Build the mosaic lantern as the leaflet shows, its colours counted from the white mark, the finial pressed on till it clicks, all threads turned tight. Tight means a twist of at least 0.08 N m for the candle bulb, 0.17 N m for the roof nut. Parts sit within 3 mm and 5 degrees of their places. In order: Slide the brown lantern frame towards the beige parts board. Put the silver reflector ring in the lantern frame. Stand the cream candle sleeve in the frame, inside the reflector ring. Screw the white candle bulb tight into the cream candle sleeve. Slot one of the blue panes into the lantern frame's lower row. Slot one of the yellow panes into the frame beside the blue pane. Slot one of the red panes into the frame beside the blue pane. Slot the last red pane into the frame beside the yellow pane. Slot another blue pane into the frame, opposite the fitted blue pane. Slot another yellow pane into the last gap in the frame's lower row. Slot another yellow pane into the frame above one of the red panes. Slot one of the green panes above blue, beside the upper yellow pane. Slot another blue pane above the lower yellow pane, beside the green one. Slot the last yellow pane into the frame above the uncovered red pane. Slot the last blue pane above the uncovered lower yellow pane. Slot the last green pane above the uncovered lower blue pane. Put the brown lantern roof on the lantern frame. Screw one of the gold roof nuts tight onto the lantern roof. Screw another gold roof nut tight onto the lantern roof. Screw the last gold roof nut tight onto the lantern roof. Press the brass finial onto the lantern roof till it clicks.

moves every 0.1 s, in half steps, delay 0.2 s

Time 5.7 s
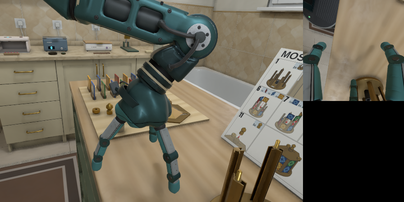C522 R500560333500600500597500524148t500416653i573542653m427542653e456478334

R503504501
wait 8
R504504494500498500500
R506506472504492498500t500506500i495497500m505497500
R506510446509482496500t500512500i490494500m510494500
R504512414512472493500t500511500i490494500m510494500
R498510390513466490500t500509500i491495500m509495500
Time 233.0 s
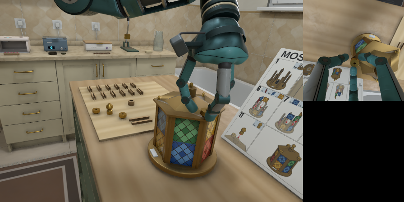C522 R531535339500600500490500600031t500477652i520512653m478513653e465486368

R520498548
R513500549i494497498
R491504532i493496497
R466506507i497498499
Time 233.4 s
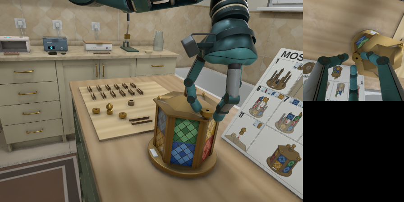C522 R534534346500600500490500600032t500476652i522513653m480512652e468483371

R449506493i499500500
R449506486t500504499
R476504479t500506499i501500500
R512500467
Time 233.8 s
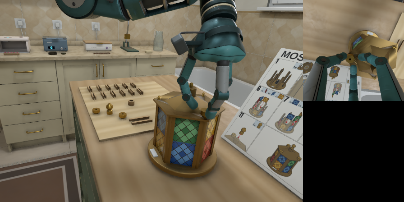C522 R527535345500600500490500600031t500475653i520511652m480512653e461491372

R533504458t500501500
R537506463t500499500
R529504492m505497498
R524500527m502499499
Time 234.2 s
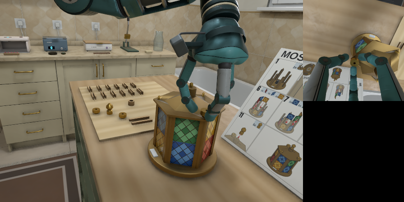C522 R531535340500600500490500600031t500477652i520512652m478513653e465486368

R521498550
R513500549i494497499
R491502532i493496498
R466506507i497498499
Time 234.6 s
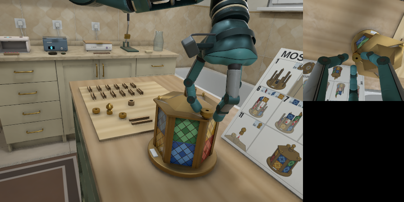C522 R534535346500600500490500600032t500476652i522513653m480511652e468483371

R449506493i499500500
R452508489t500504499i501500500
R491506489t500506498
R526504485t500503499
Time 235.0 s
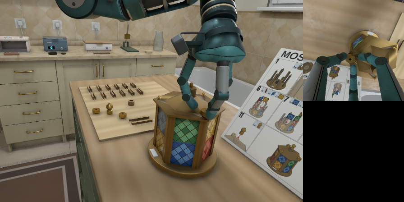C522 R528535345500600500490500600031t500475653i520511652m480511652e461491372

Rt500501500
R515506494t500499500
hold
R497500499t500499500
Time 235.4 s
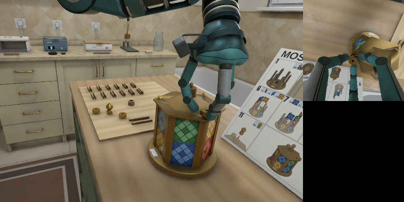C522 R531536344500600500491500600030t500477652i520512652m480512652e464487370

hold
hold
R502502504
R501504502
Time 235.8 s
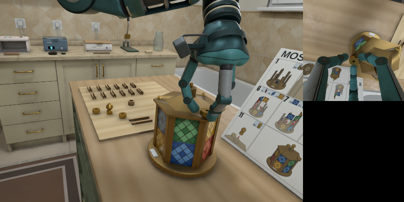C522 R531535344500600500491500600030t500476652i520512652m480512652e464487370

hold
hold
hold
R480500510
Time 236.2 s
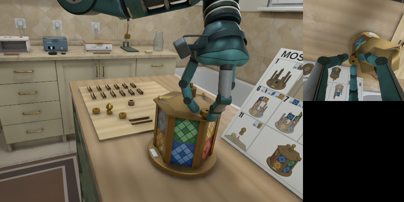C522 R531536344500600500491500600030t500476652i520512652m480512652e464487371

R465498514
R478500498
R506500474
R526502459
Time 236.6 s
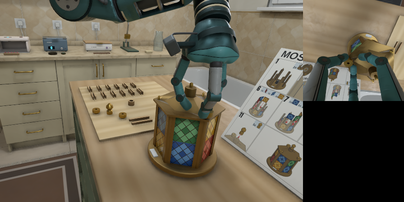C522 R526535345500600500491500600030t500476652i520512652m480512652e460491371

R533504458
R531506485
R527504519m504498499
R522500543m501499500
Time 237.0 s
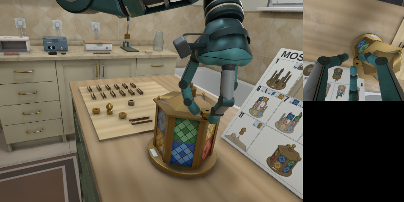C522 R532535339499600500491500600031t500476652i520512652m479512652e465485368

R517500551
R498502538i494497498
R471504514
R453506496t500501500i499499500
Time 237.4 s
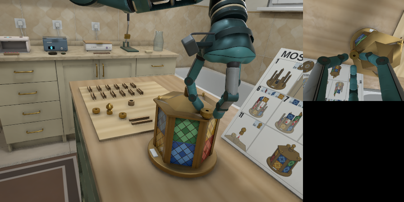C522 R534535347500600500491500600031t500476652i521512652m480512652e467484372

R443508489
R466508481t500506499
R503502471
R529502460t500501500
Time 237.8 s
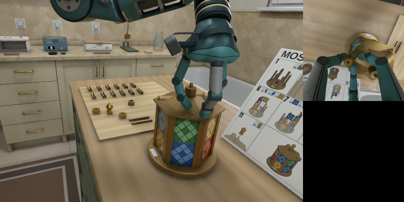C522 R526535345500600500490500600030t500476653i520512652m480512653e460492372

R537504459
R534506482t500499500
R526502515
R519498542
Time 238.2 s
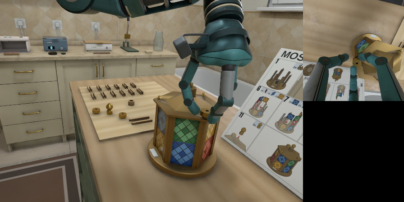C522 R532536339499600500491500600031t500477652i521512653m479512653e466486368

R518498553
R499502539i494497498
R471506514
R453506496i499500500
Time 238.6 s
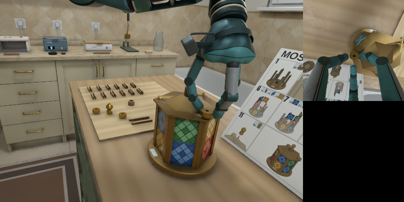C522 R534534347500600500491500600031t500476653i521512653m480512653e467484372

R443508489
R466510481t500504499
R503504471
R530502462t500501500
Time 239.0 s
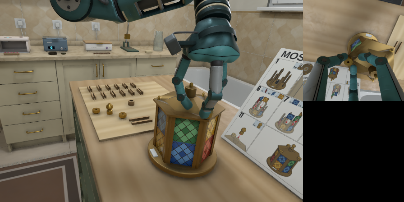C522 R526535345500600500490500600031t500476652i520512653m480512653e460492372

R539504458
R533506480
R524502516m504498499
R520498544m501499499
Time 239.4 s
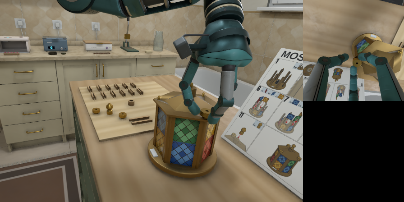C522 R532536339499600500491500600031t500477652i521512653m479512653e466485368

R518498553
R498502538i494497498m499500500
R471506514
R453506496i499499500
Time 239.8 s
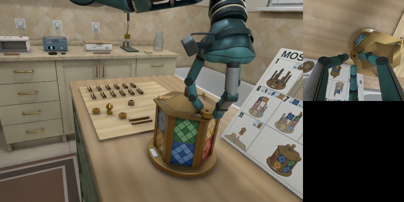C522 R534535347500600500491500600031t500476653i521512653m480511652e467484372

R443508489
R466508481
R504502472t500504499
R529502464t500501500
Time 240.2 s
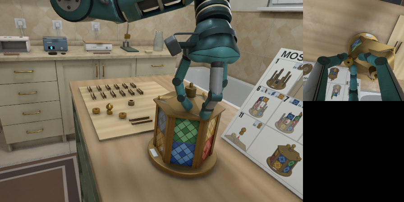C522 R526535345500600500490500600031t500476653i520512653m479512653e460492372

R537504463
R532506483t500499500m505497499
R525502514
R518498538m501499500
